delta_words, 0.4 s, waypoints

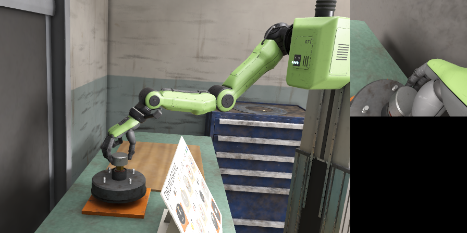R -161 391 1054, 0 100 0, -92 0 -40, 50, tips 16 16 124, 24 80 126, 7 81 125, -10 43 56. Base. Camera 1380, 1 22 97, 100 -6 0

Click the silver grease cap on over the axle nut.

R down 12 away 1 tipaway 0 close 14t501514498i499494500m500492498r500499501 B500500500
